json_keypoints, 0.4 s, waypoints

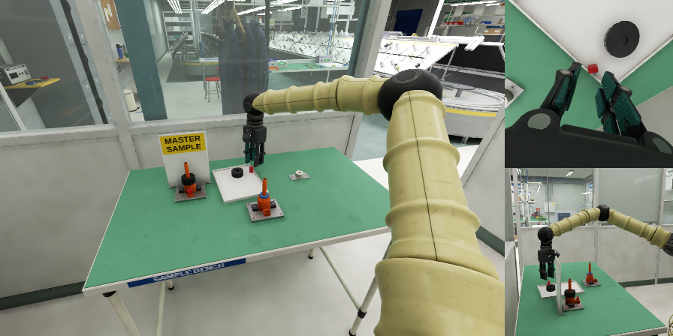R 821 -523 63, 0 0 -100, 97 22 0, 36. Camera 125 -51 531, 71 -47 -52, -55 -83 0
{"arm": {"points": [820.2, -523.5, 183.2, 793.6, -529.1, 63.0, 847.8, -516.7, 63.3]}}

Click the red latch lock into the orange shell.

{"arm": {"points": [829.7, -520.3, 183.0, 809.8, -538.2, 62.8, 851.2, -501.1, 63.3]}}
